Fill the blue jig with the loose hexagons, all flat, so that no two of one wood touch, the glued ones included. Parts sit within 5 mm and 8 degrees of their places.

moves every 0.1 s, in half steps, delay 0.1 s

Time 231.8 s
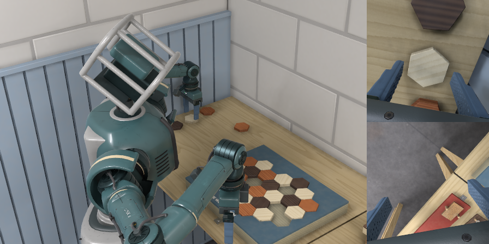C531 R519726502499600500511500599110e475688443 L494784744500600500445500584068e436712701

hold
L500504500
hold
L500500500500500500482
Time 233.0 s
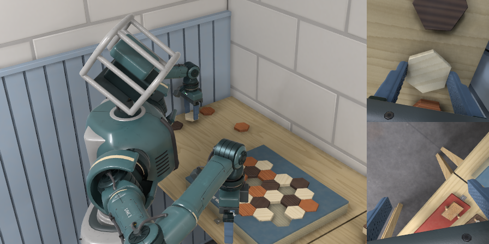C531 R519726502499600500511500599110e475688443 L495781741500600500446500584057e434712700

L536478417498510501500
L539486407498510501500e497502499
L538488405499510498500
L539488407499512498500
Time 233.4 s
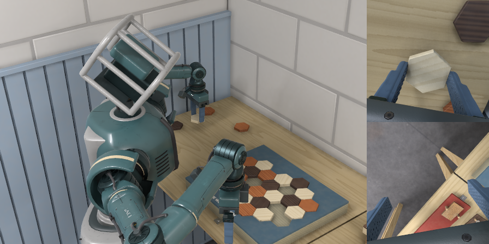C531 R519726502499600500511501599110e475688443 L503776723500600501452499588057e433711700

L541488407498512501500
L540488405498510501500e528502511
L540488405500510500500
L540488405499512498500
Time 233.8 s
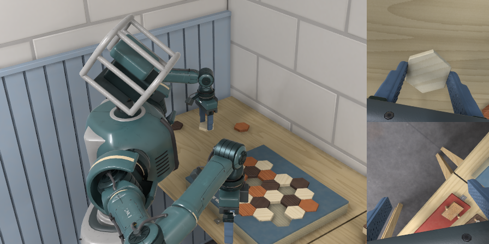C531 R520726502499600500511500599110e475688443 L512773702500600501460499591057e439711702

L539490407497512499500
L541488407498512501500
L541488407500510500500e572494514
L540488405500510500500e580496512
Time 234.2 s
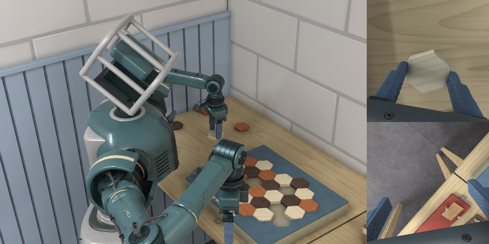C531 R519726502499600500511501599110e475688443 L521771682500600500468499595057e452709706

L540488405500512500500
L540488405497512499500
L539488407497510499500
L539488407500510500500
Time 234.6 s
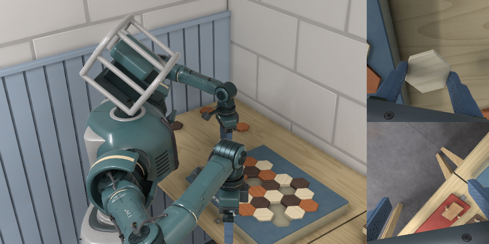C531 R519726502499600500511500599110e475688443 L529768661500600500476500597057e473706706

L540488405500512500500
L542488404498512501500
L541488407499510498500e605480456
L539488407499510498500e600474448
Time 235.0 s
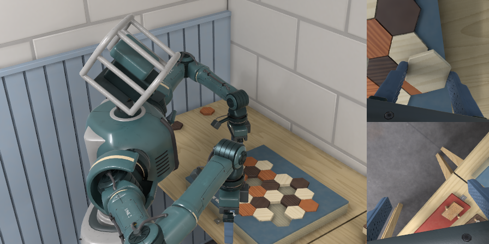C531 R519726502499600500511501599110e475688443 L538766640500600500484500599057e498702699

L540488405499512498500
L536492413498510501500
L533498425498508501500
L522506446500506500500
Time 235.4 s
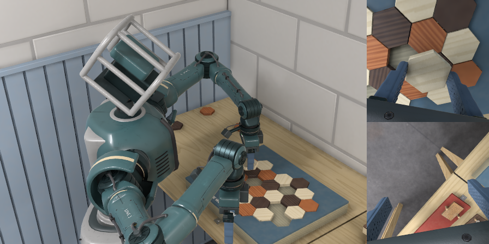C531 R519726502499600500511500599110e475688443 L546764620499600500492500600057e516698685

L512516470
L504516488
L502508499
hold
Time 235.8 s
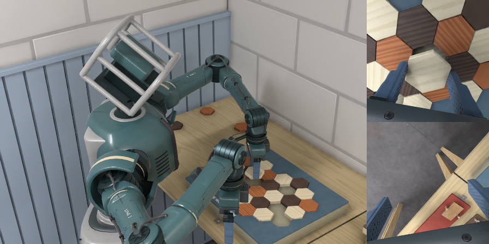C531 R519726502499600500510500599110e475688443 L548766614500600500494500600057e520699682

hold
L500500500
L500512500
L498534501
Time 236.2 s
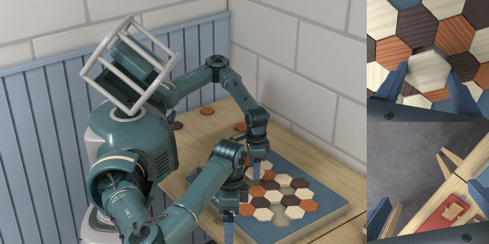C531 R519726502499600500511500599110e475688443 L548767614500600500494500600057e520700682

L497540503499502498500
L498526501
L500514500500500500500
L500508500
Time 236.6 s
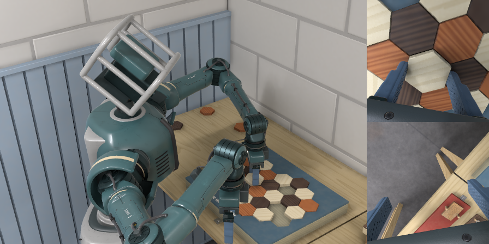C531 R519726502499600500511500599110e475688443 L548774614500600500494500600057e520702682

L500508500
L500506500
L500504500500500500510
L500502500500500500506
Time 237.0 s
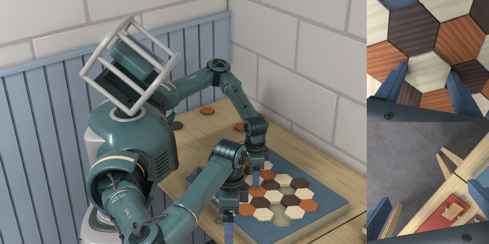C531 R519726502499600500511500599110e475688443 L548775614500600500494500600059e520703682

hold
hold
L499490503500500500505
L496476506
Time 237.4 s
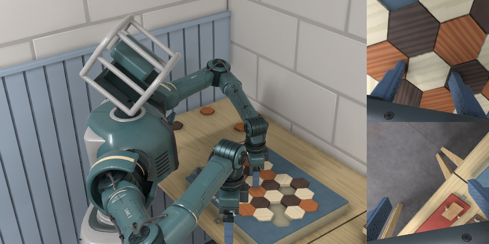C531 R519726502499600500511500599110e475688443 L548774615500600500494500600067e520703682

L487472520
L472482548500498500500e457488538
L459492570
L449500583500498500500
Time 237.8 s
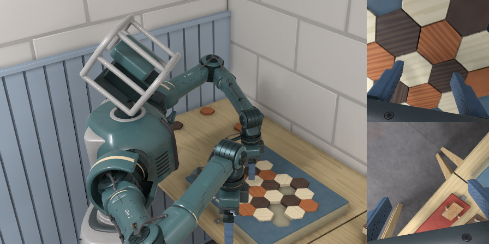C531 R519726502499600500511500599110e475688443 L543770624501600500493500600068e511701690

L445504588501496502500
L443504591501496502500
L443504591500496500500
L445506590500496500500
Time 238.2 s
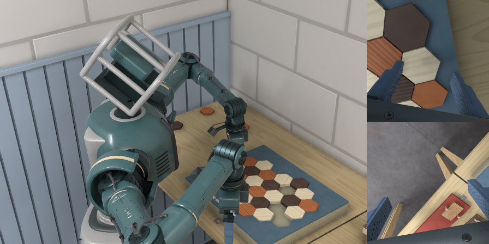C531 R519726502499600500511500599110e475688443 L530771644501600500491500600068e486705703

L445506590
L443506591501496502500
L443504591
L445504590500496500500e375516487
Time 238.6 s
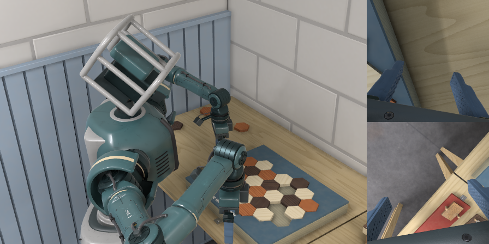C531 R519726502499600500511500599110e475688443 L518772664500600499488501599068e457708706

L443506591e385514476
L443506591503496501500e398510471
L443506591503496501500e410506467
L445506590500496500500e420500465
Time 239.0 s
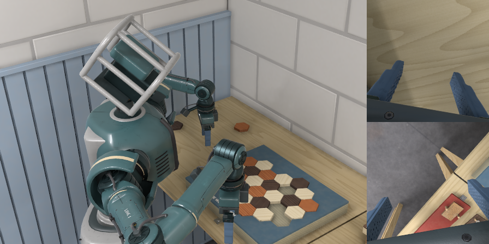C531 R519726502499600500511500599110e475688443 L506773684500600500485500599068e433710700

L445506590e433496466
L445504590501498502500e445496470
L445504590501496502500e455500473
L445506588500496500500e464502475
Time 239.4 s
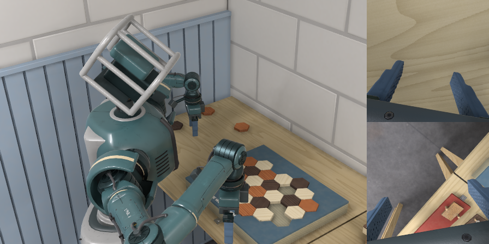C531 R519726502499600500511500599110e475688443 L494774704500600499483501599068e420710693

L445506590502496499500e473496481
L445506590e482498486
L449508584501498502500e491502493
L457510571501496502500e497504497
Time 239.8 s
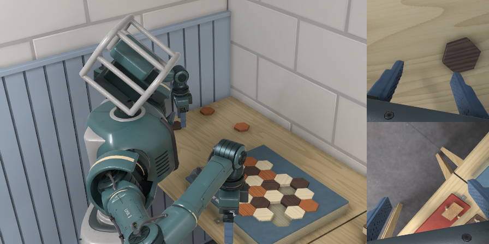C531 R519726502499600500511500599110e475688443 L482776723500600500481501598068e416710690

L469516551
L483522528
L494518511
hold
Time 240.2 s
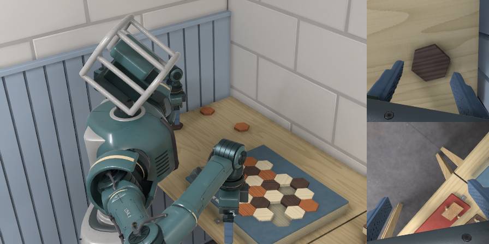C531 R519726502499600500511500599110e475688443 L477780731500600500479500598068e416711690

L500502500
hold
hold
L501516502
L499530503
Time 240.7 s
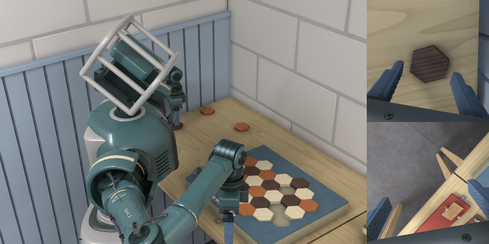C531 R519726502499600500511500599110e475688443 L477781731500600500479500598068e416711690

L499530503
L499522503
L500512500
hold
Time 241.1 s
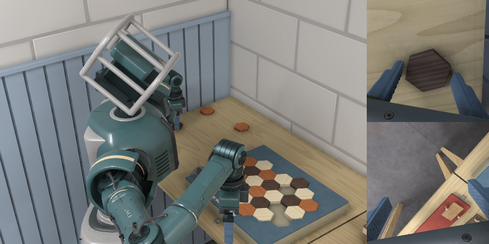C531 R519726502499600500511500599110e475688443 L477786731500600500479500598068e417713691

hold
L500498500500500500482
hold
L500500500
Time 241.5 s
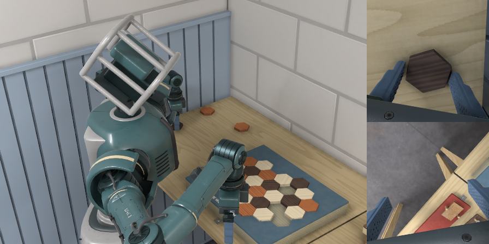C531 R519726502499600500511500599110e475688443 L477786731500600500479500598058e417712691

hold
L500498500
L502484499
L504468494500500500490
L516458476e491494495
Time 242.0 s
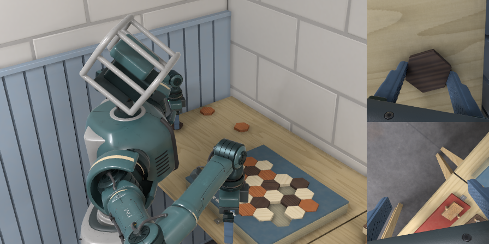C531 R519726502499600500511500599110e475688443 L477784731500600500479500598057e417711691

L533458457
L548468436500502500500
L559480421
L562488417499502498500
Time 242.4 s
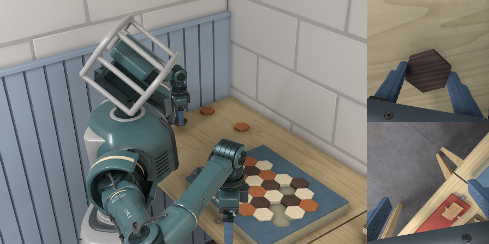C531 R519726502499600500511500599110e475688443 L485776720500600501480499598057e418710692

L563492415497504499500e530504521
L561492416e540506525
L562492417500502500500e548504528
L561492416500502500500e557500531
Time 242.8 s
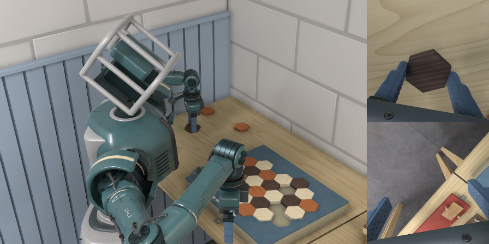C531 R519726502499600500511500599110e475688443 L499774701500600500482500598057e426710697

L560492412e566500532
L556492413500502500500e572502530
L555492412499504498500
L555492412
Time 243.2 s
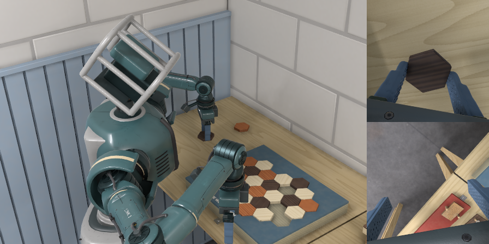C531 R519726502500600500511500599110e475688443 L512772682500600501484499599057e443710704

L553492410
L552492409500502500500
L551492407
L549492407498502501500
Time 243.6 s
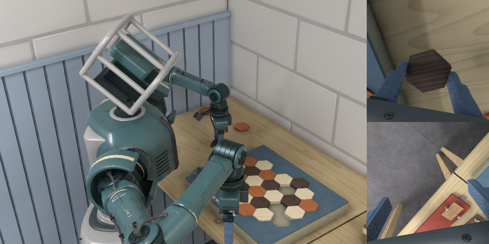C531 R519726502499600500511501599110e475688443 L524770662500600501486499599057e468706706

L547492406497504499500
L547492406
L545492407499502498500
L544492405500502500500e613480449
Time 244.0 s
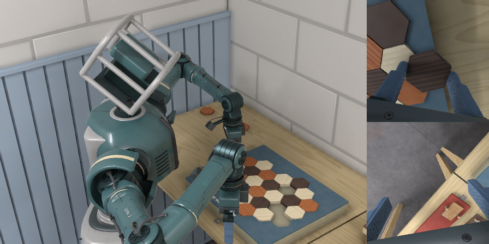C531 R519726502499600500511501599110e475688443 L534769641500600500488500599057e494703700

L544492403500502500500e607478443
L542490404e600482431
L539492403499504498500
L539492403
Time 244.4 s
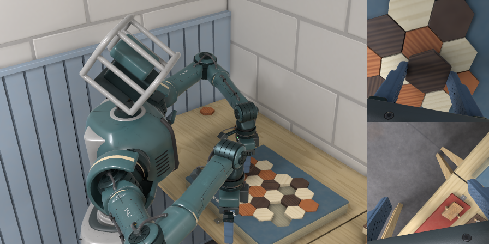C531 R519726502499600500511501599110e475688443 L543767620500600501489499599057e516699685

L538492401
L537492404500502500500
L537492402e557494411
L537492402499504498500e548492410
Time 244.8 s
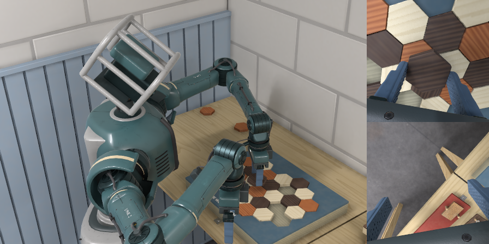C531 R519726502500600500511501599110e475688443 L551765598500600501491499600057e531698666

L537492402e541492407
L537492402
L537492404497502499500
L531498415
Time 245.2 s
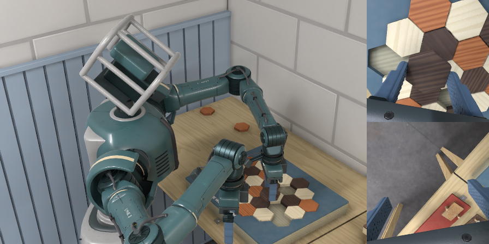C531 R519726502499600500511501599110e475688443 L559763577500600501492499600057e539698645

L525506432500502500500
L517514457
L509518479499502498500
L502514495
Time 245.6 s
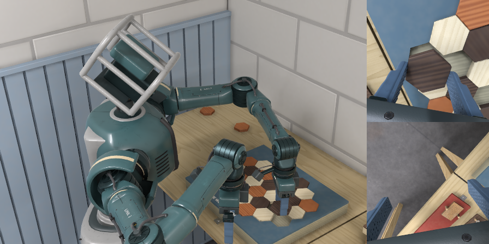C531 R519726502499600500511500599110e475688443 L564765564500600500494500600057e541701633

hold
hold
hold
L501522504
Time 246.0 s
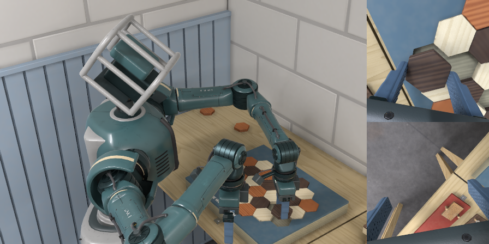C531 R519726502499600500511500599110e475688443 L564766563500600500494500600057e541701634

L500540506e501516502
L500538504e500512500
L500524500
L499514498
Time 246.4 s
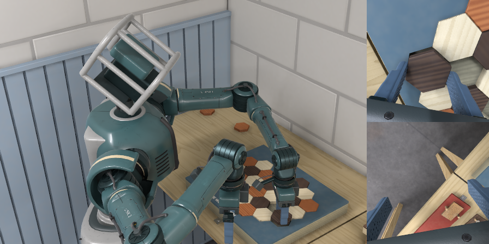C531 R519726502499600500511500599110e475688443 L564774564500600500494500600057e541704633

L500512500
L500510500
L500508500500498500510
L500504500500498500506
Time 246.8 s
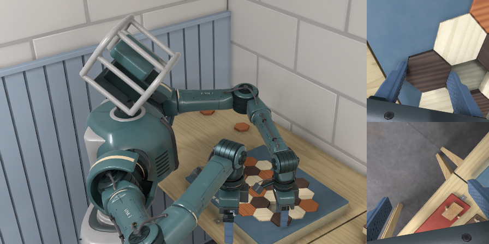C531 R519726502499600500511500599110e475688443 L564776564500600500493500600062e541705633

L500502500500500500500
hold
L500498500500500500505
L499484503
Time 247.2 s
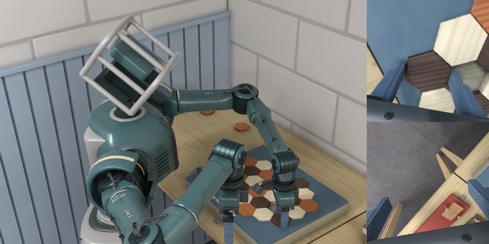C531 R519726502499600500511500599110e475688443 L564776564500600500493500600067e541705633

L498472512
L495474541
L494482571
L492492594500498500500e483486588
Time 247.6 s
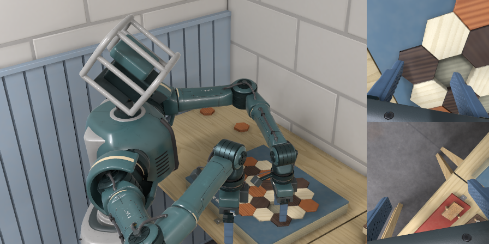C531 R519726502499600500511500599110e475688443 L563771573501600500493500600068e540702642

Re502504499 L489498603e475488594
L489502608501498502500e467496597
L489502608501498502500e461500593
L489500608501498502500e453494589
